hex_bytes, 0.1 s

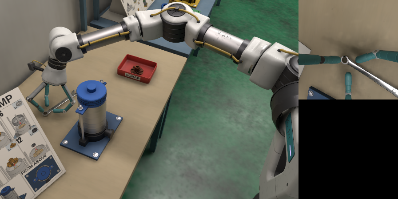R -282 796 659, -22 93 -28, 58 36 73, 36, tips 0 -24 168, 21 12 168, -21 12 167. Base. Camera 1573, 9 71 70, 99 -12 0

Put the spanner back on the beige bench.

81F80271878D7FC802ABE8007B88B48398238B47C78238BA800800800
